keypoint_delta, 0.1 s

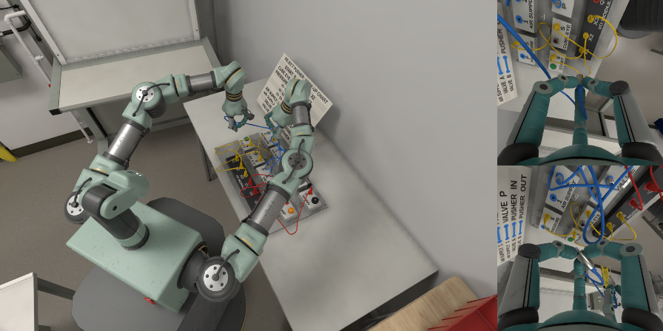R 106 822 749, -26 96 13, -87 -17 -46, 12, tips 0 -14 130, 14 7 131, -11 5 131. L -50 793 749, 0 100 0, -31 0 -95, 7, tips 0 11 145, 10 -6 144, -9 -6 145. Base. Camera 1044, 0 82 57, 100 0 0

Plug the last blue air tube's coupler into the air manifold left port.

R500500501490498493510502504t500503498i489492491m506502498 L500500500495500487505500515t499476484i471517476m529517475 B533551430
